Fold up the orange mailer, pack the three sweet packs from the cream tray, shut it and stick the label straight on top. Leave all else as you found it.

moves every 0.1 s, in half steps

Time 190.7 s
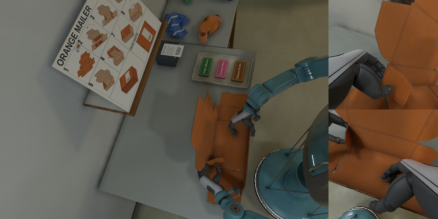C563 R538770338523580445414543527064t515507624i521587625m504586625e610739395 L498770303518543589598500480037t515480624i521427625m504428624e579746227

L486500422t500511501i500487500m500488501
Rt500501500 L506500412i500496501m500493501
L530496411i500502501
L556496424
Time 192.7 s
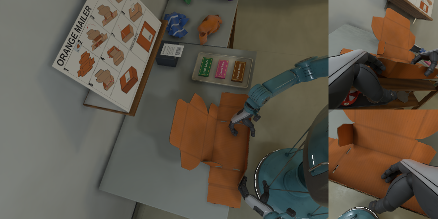C563 R538770338523580445414543527065t515507624i521587625m504586625e609739395 L540769285518543589598500480059t515491625i521416626m504417626e621737214

L451500533
Rm497526500 L463502541
Rt500500501 L479502547i501497500
Rt500499500 L493500550i501496500
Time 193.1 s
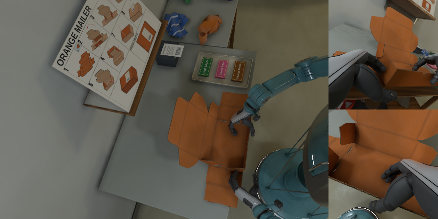C563 R538770338523580445414543527065t515507625i521587625m504587625e609739395 L532769293518543589598500480059t515491625i521418626m504416626e613742218

L501500550
Rm497525500 L503500536
L502502516
Rm497524500 Li500499500
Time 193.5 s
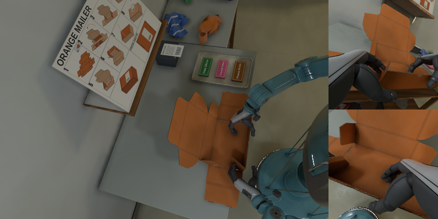C563 R538770338523580445414543527066t515506624i521587625m504587625e609739395 L533769300518543589598500480060t515491625i521415626m504416626e613743222

Li500500499
Rt500501500
L500502504t501496500i500499500m500505500
L504504512t501490500m500511500
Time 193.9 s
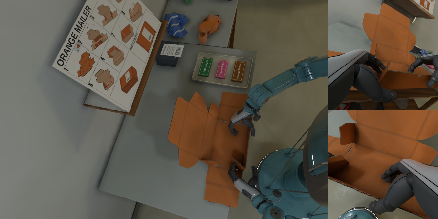C563 R538770338523581445414543527066t515506624i521587625m504587625e609739395 L533769300518543589598500480060t515490625i521414625m504417626e613743222

Rt500502500 L508506518t500489500m500512500e500498498
Rm497523501 L510504518t500489499m500499499e496498492
L508502516t500490500e498498494
L508502518m500498500
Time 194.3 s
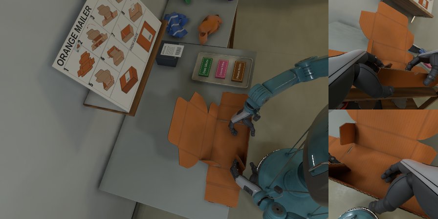C563 R538770338522581445414542527066t515506624i521587625m504587625e609739395 L535770304518543589598500480045t515477624i521413625m504421625e613743222

L508502516t500498499i500505500m500507500
L508502510
Lt500499499i500506500m500508500
L504500502t500497500i500505500
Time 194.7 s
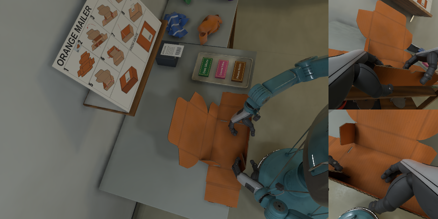C563 R538770338522581445414542527065t515507624i521587625m504587625e610739395 L537770306518543589598500480037t515474623i521418625m504427625e614743223

L504500500t500496499i500504500m501505499
L504502500t500494499i500505500m501505499
Rm496523500 L502502498t500494499i500505500m500506499
L504502498t501494499i500505499m500506499
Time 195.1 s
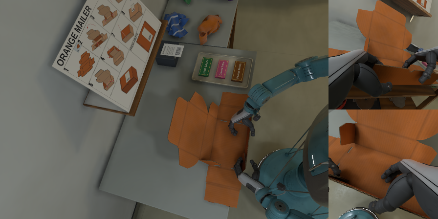C563 R538770338522581445413542527065t515506624i521587625m504587625e610739395 L538770306518543589598500480028t515469623i521423625m504430625e615743223

Lt501493499i500505499m500508499
Rt500502501 Lt501493499i500505499m500509498
L502502502t500494498i500505499m500510497
Rt500503501 Lt500494498i499505499m500511497
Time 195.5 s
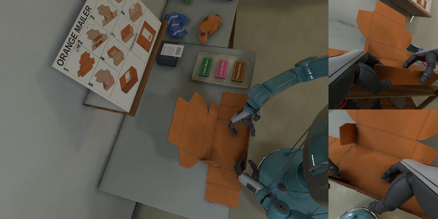C563 R538770338522581445413542527067t515505625i521587625m504587625e610739395 L538770306518543589598500480016t517460621i521430624m504430626e615743222

Lt500495498i499506499m500512497
Rt501505500 L502502500t500495499
Lt500495499i500506499m501511497
Rt501506500 Lt500499501i500503500m501508498
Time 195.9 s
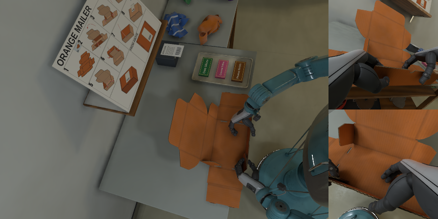C563 R538770338523580445413542527066t514505625i521587625m504587625e610739395 L538770306518543589598500480006t516455620i520433624m504434626e615743223

L502502498t499517505i500492502m500495500
Rt501505500 L504502496t499537505i500478502m500479500
L502502496t499543503i500474501m500474499
Rt501503500 L496502488m500477498
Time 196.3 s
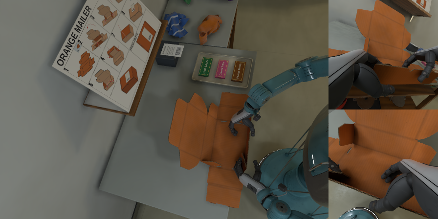C563 R538770338523580445413542527064t515508624i521587625m504587625e610739395 L539770305518543589598500480056t515486626i521414626m504415626e615742222

L493502472
Rt501502500 L491502454i501497499m500497499
Rt501501500 L492500442m500501500
L488500434i501500500
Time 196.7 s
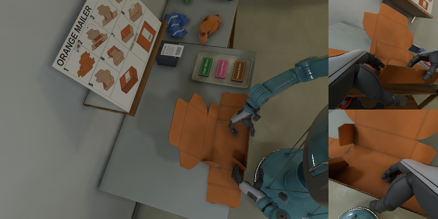C563 R538770338523580445414543527063t515509624i521587625m504587625e610739395 L537770296518543589598500480081t515501625i521405625m504405625e615740215

L482502427502498502500i500501500
Rt501500500 L474502421504494506500e507486476
L464500417506490514500e512494496
L456500419507486520500e512504516
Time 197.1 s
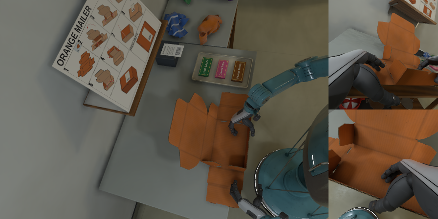C563 R538770338523580445414543527064t516508624i521587625m504587625e609739395 L532770279512541590599506484080t515501624i521406625m504405625e616736209

L452506421509484522500
L456516429511484524500
L464526443515484526500
Rt500500501 L469536457517484528500e479530551
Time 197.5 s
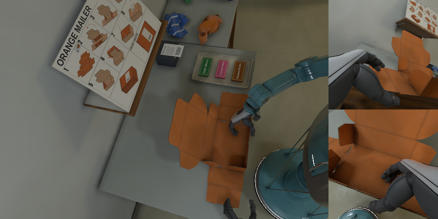C563 R538770338523580445414543527064t516508624i521587625m504586625e610739395 L524771265497535594597522495080t515501624i521406625m504405625e615741218

L471542467515484528500e465528545
L467536479513486524500e457524539
Rt500501500m497523500 L462522499508490514500
L458512515502496506500
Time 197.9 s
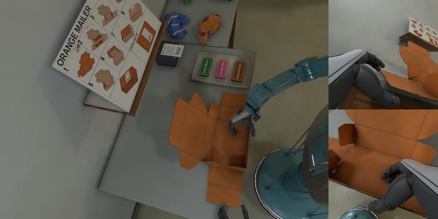C563 R538770338523580445414543527066t515506625i521587625m504587625e610739395 L516778259480522596591540510080t515501624i521406625m504405625e607746226

L457506521
Rt500502500 L466502517500500500500
L482500510
hold
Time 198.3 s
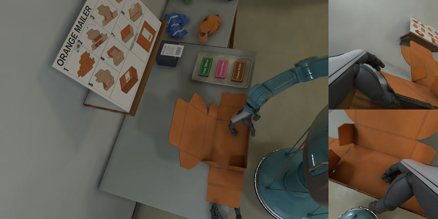C563 R538770338523580445414543527066t515506625i521587625m504586625e609739395 L509779263480521596590542510080t515501624i521406625m504405625e601747228

hold
Rt500502499
L498494502498500492500
L498478506499498478500e529486463
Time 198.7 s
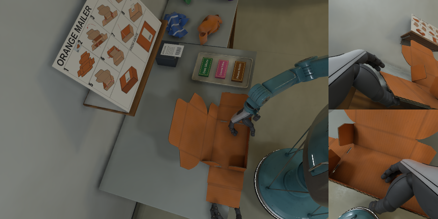C563 R538770338523580445414543527065t515507624i521587625m504586625e609739395 L509777263480523595592538510080t515501624i521406625m504405625e602747227

Rm496524500 L500466508497498466500
L502460510497498464500
Rt501501501 L498460516499498464500
L491462528499500462500
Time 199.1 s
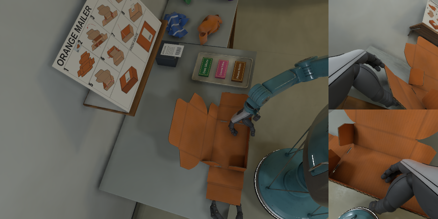C563 R538770338523580445414543527065t515507624i521587625m504587625e609739395 L510769266486529595599512511081t514501624i522405625m504405625e608741213

L487464538499502462500t501499500e443440388
L483466548501504464500e397418379
L483470552501506468500
L485478542501506472500t502499500
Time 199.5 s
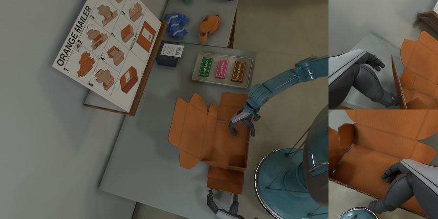C563 R538770338523580445414543527065t515506624i521587625m504586625e610739395 L507762276498531595599488506080t514501624i521406625m504405625e588725190

Rt500502500 L487484532501504474500
L483490526499502476500t503499500
L473500523497504476500
L467504533499508476500t503500500
